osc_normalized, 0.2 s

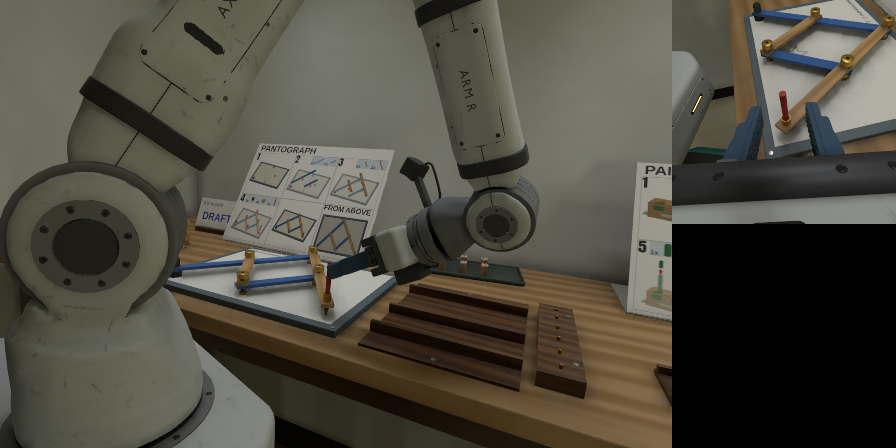R 365 20 877, -15 87 -47, 99 17 -1, 40. Camera -25 -360 1038, 68 71 -18, 73 -68 5

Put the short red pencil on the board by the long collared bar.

[0.018, -0.103, 0.219, -0.204, -0.041, -0.001, 0.27]
